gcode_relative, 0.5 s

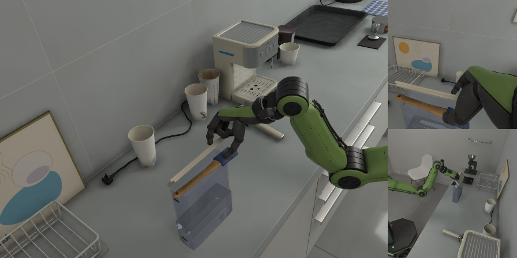R 684 -326 282, 46 18 -87, 61 -77 16, 26, tips 14 18 124, 15 75 125, 7 44 74, -10 40 66. Camera 741 329 868, 0 -78 -62, -99 9 -11

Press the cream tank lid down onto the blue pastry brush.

G91 G1 X-10.8 Y11.3 Z-13.8 A0.4 B0.9 C0.1 S26.1
